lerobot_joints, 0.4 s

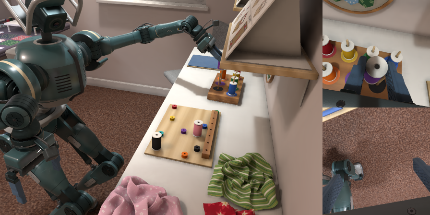R joints -1 92 18 116 -81 105 -153, 336 -423 59, 0 0 -100, 0 -100 0, 110. L joints 98 62 -78 88 -110 65 30, 632 390 168, 77 2 -64, 3 -100 0, 31. Torso joints 218. Base. Camera 793 -769 571, -31 81 -50, 93 37 3
{"right_j1.pos": -1.1, "right_j2.pos": 91.8, "right_j3.pos": 18.2, "right_j4.pos": 115.8, "right_j5.pos": -80.7, "right_j6.pos": 104.5, "right_j7.pos": -152.5, "right_grip.pos": 100, "left_j1.pos": 98.0, "left_j2.pos": 62.0, "left_j3.pos": -77.6, "left_j4.pos": 87.6, "left_j5.pos": -110.5, "left_j6.pos": 64.9, "left_j7.pos": 29.5, "left_grip.pos": 28, "t1.pos": 218.4, "forward.pos": 0.0, "left.pos": 0.0, "turn_left.pos": 0.0}

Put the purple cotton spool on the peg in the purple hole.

{"right_j1.pos": -1.1, "right_j2.pos": 91.8, "right_j3.pos": 18.2, "right_j4.pos": 115.8, "right_j5.pos": -80.8, "right_j6.pos": 104.5, "right_j7.pos": -152.6, "right_grip.pos": 100, "left_j1.pos": 97.0, "left_j2.pos": 63.8, "left_j3.pos": -76.6, "left_j4.pos": 83.0, "left_j5.pos": -107.6, "left_j6.pos": 63.0, "left_j7.pos": 22.8, "left_grip.pos": 22, "t1.pos": 218.4, "forward.pos": -0.1, "left.pos": 0.0, "turn_left.pos": 0.0}
